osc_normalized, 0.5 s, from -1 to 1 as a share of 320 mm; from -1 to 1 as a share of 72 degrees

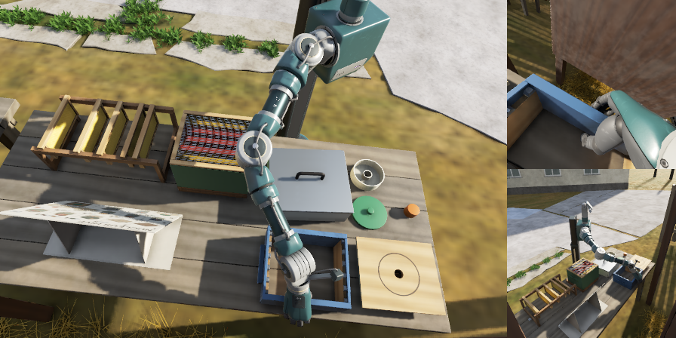R 639 -481 42, -2 26 -96, 82 -55 -17, 36, tips 15 21 124, 21 72 125, 4 73 125, -13 73 121, -28 75 109. Base. Camera 623 -711 1052, -40 29 -87, 51 86 5

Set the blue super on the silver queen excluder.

[0.000, 0.000, 0.000, 0.000, 0.000, 0.000, 0.51, 0.000, 0.023, 0.000, 0.000, -0.021, 0.000, 0.000, -0.027, 0.000, 0.000, -0.024, 0.000, 0.000, -0.027, 0.000, 0.000, 0.000, 0.000]
